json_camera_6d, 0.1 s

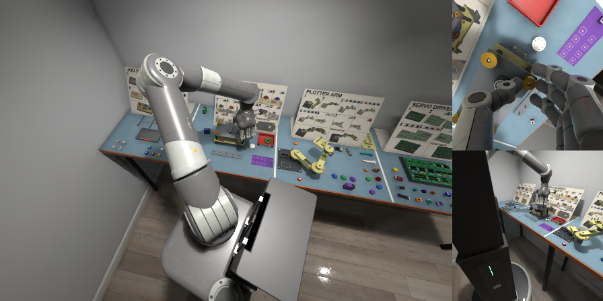R 97 -90 973, 1 59 81, 35 76 -55, 19, tips 0 -20 176, 30 15 177, 0 23 179, -30 15 177. Base. Head -64 56. Camera 872, 0 -56 -83
{"arm": {"position": [0.097, -0.090, 0.973], "rotation": [0.938, -0.284, 0.197, 0.346, 0.759, -0.552], "gripper": 0.019, "thumb": [0.000, -0.020, 0.176], "index": [0.030, 0.015, 0.177], "middle": [0.000, 0.023, 0.179], "ring": [-0.030, 0.015, 0.177]}, "base": [0.000, 0.000, 0.000], "head": [-1.117, 0.976]}

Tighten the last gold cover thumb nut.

{"arm": {"position": [0.099, -0.089, 0.973], "rotation": [0.997, 0.071, -0.044, -0.083, 0.807, -0.584], "gripper": 0.004, "thumb": [0.000, -0.012, 0.173], "index": [0.030, 0.015, 0.177], "middle": [0.000, 0.015, 0.176], "ring": [-0.030, 0.016, 0.177]}, "base": [0.000, 0.000, 0.000], "head": [-1.117, 0.976]}
